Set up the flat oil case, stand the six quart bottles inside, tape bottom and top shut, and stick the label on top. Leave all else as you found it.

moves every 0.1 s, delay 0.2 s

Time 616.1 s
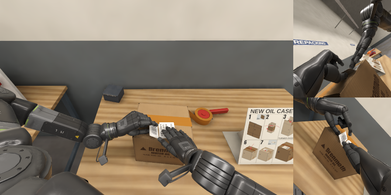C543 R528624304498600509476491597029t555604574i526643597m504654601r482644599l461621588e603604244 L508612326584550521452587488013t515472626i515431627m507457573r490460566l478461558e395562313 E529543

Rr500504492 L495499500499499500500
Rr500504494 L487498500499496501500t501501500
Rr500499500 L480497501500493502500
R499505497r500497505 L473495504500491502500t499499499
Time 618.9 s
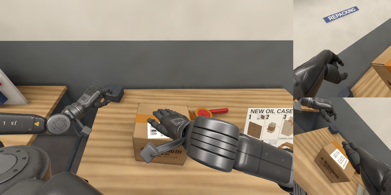C543 R518595303499600505475495597029t555604574i526643597m504653602r483645598l461621588e597582268 L461601358540564565466577445012t515471625i515431627m507457574r490460566l479461559e378544282 E529543

hold
R502499500
R508497499e509490499 L500497500500499500500t500506500i499495500
R517493498e520483494 L497495500500497500500t500511500i499489500
R532488496e532482484 L494491500500495500500t500516500i499485500
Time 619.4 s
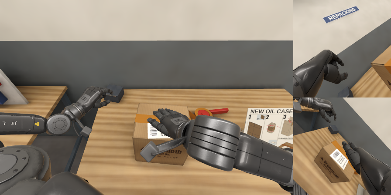C543 R518595303499600505475495597029t555604574i526643597m504653602r483645598l461621588e597582268 L461601358540564565466577445012t515471625i515431627m507457574r490460566l479461559e378544282 E529543

R545483495 L491488499500492500500t500517500i500483500
R554480494 L490486499500491501500t500515500i500487500
R557478494 L489485499500490501500
R558478494 L488485500500491500500i500498499
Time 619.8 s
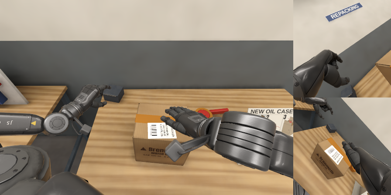C543 R531590302499600505475495597029t555604574i526643597m504653602r483645598l461621588e607576263 L458598358535564568471576442040t515489625i514412627m507457574r490460566l479461559e377543280 E529543

R558478494 L487485500500491500500i500501499
R558478494 L487485501501490500500
R557479494 L488485500500490500500
R556480495 L488485500500490500500i500501500
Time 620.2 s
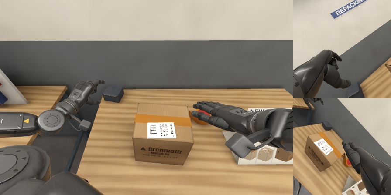C543 R552582300499600505475495597029t555604574i526643597m504653602r483645598l461621588e622572247 L452592359527565572478576439048t515496625i514409626m507457574r490460566l479461559e376541275 E529543

R552481495 L489486500500491500500
R541485496 L492489501500494500500
R528489497 L495493501500496500500
R515494499 L497496501
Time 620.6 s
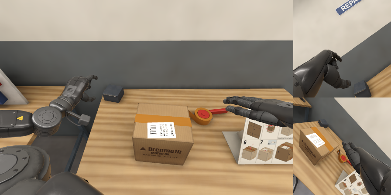C543 R572574298499600505475495597029t555604574i526643597m504653602r483645598l461621588e630568230 L447587359518564574486577437048t515496625i514410626m507457574r490460566l479461559e376539272 E529543

hold
hold
hold
R501500500
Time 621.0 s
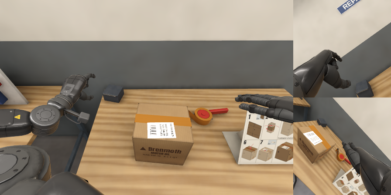C543 R578572298499600505475495597029t555604574i526643597m504653602r483645598l461621588e632567225 L446586359516564575487576437048t515496625i514410626m507457574r490460566l479461559e376538271 E529543

hold
hold
R502500501
hold
hold
R501500500
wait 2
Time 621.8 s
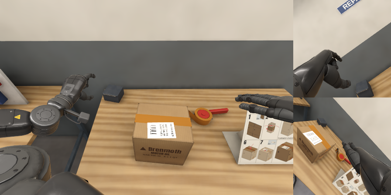C543 R578573298499600505475495597029t555604574i526643597m504653602r483645598l461621588e632567225 L446586359516564575487577437048t515496625i514410626m507457574r490460566l479461559e376538271 E529543

hold
R501500500
hold
hold
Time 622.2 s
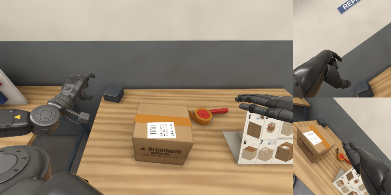C543 R578573298499600505475495597029t555604574i526643597m504653602r483645598l461621588e632567225 L446586359516564575487577437048t515496625i514410626m507457574r490460566l479461559e376538271 E529543

hold
hold
hold
hold
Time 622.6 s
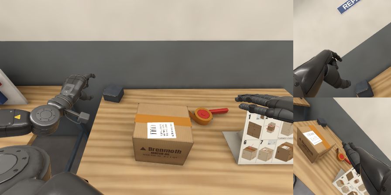C543 R578573298499600505475495597029t555604574i526643597m504653602r483645598l461621588e632567225 L446586359516564575487577437048t515496625i514410626m507457574r490460566l479461559e376538271 E529543

done
